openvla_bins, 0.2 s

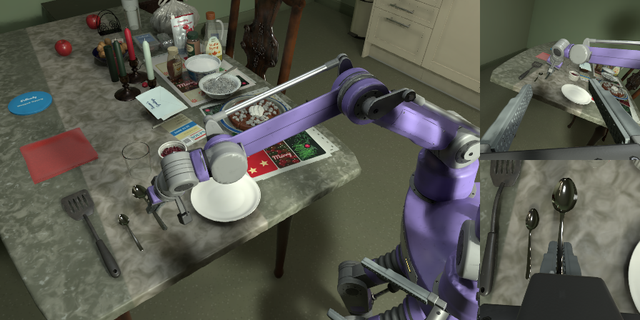R -225 126 1028, -41 42 81, 81 -25 54, 8. L 166 192 581, -70 -38 60, 62 -75 25, 80. Camera 845, 0 -75 -67

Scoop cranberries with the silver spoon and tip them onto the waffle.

137 101 132 110 139 123 0 128 128 128 128 128 128 255
